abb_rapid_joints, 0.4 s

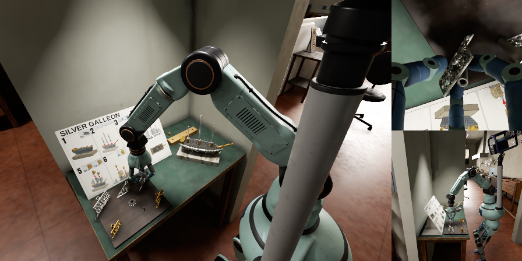R joints -28 41 94 -5 39 -4, 455 253 47, -2 0 -100, 82 57 -2, 27, tips 0 -21 146, 18 11 146, -19 11 146. Torso joints 285. Base. Camera -75 465 705, 58 -56 -60, -67 -74 5
MoveAbsJ [-27.7,41.0,94.3,-4.5,39.3,-3.8], vmax, fine, tool0;
g_MoveTo 26.6;
Set_thumb [0.0,-21.0,146.0];
Set_index [18.4,10.8,146.4];
Set_middle [-18.9,10.6,146.2];
Set_torso [284.9];
Set_base [0.0,0.0,0.0];

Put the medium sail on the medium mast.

g_MoveTo 15.9;
Set_thumb [0.0,-17.0,146.0];
Set_index [13.3,8.2,146.4];
Set_middle [-13.9,8.0,146.2];
